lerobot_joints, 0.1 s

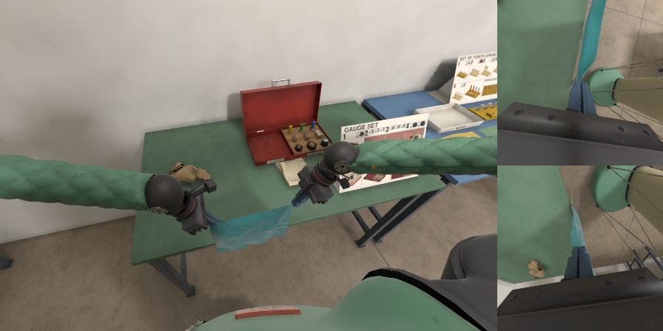R joints 64 80 -91 141 -102 54 -31, 438 -260 207, 0 43 -90, -100 0 0, 2. L joints 87 42 -116 140 59 -50 16, 438 12 209, 0 -43 -90, -100 0 0, 2. Torso joints 888. Base. Head -14 49. Camera 137 -22 794, 64 -16 -76, -25 -97 0
{"right_j1.pos": 63.7, "right_j2.pos": 79.5, "right_j3.pos": -91.5, "right_j4.pos": 140.9, "right_j5.pos": -101.7, "right_j6.pos": 54.3, "right_j7.pos": -31.5, "right_grip.pos": 2, "left_j1.pos": 86.8, "left_j2.pos": 41.8, "left_j3.pos": -115.7, "left_j4.pos": 139.9, "left_j5.pos": 59.0, "left_j6.pos": -49.6, "left_j7.pos": 15.6, "left_grip.pos": 2, "t1.pos": 887.8, "forward.pos": 0.0, "left.pos": 0.0, "turn_left.pos": 0.0, "pan.pos": -14.3, "tilt.pos": 48.7}

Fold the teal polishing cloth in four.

{"right_j1.pos": 63.5, "right_j2.pos": 77.2, "right_j3.pos": -91.6, "right_j4.pos": 137.6, "right_j5.pos": -101.4, "right_j6.pos": 54.2, "right_j7.pos": -32.5, "right_grip.pos": 1, "left_j1.pos": 87.1, "left_j2.pos": 41.2, "left_j3.pos": -116.9, "left_j4.pos": 136.6, "left_j5.pos": 60.2, "left_j6.pos": -47.6, "left_j7.pos": 12.9, "left_grip.pos": 0, "t1.pos": 888.6, "forward.pos": 0.0, "left.pos": 0.1, "turn_left.pos": 0.0, "pan.pos": -14.3, "tilt.pos": 48.6}
